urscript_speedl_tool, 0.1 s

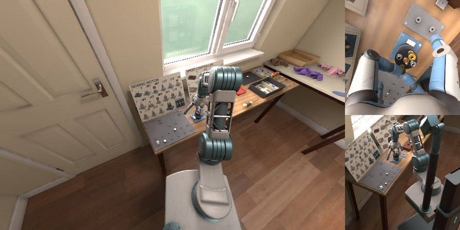R 192 668 595, -1 100 0, 18 0 -98, 6, tips 0 -12 128, 97 0 155, 0 12 128, -98 0 155. Base. Head -1 50. Camera 1496, 0 77 64, 100 0 0

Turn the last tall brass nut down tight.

speedl(in_tool([0.005, 0.002, 0.000, -0.01, 0.04, 0.03]), a=5)
rq_move(255)
set_thumb([0.000, -0.025, 0.027])
set_index([0.000, 0.000, 0.000])
set_middle([0.000, 0.030, 0.024])
set_ring([0.000, 0.000, 0.000])
set_base([0.000, 0.000, 0.00])
set_head([0.00, 0.00])
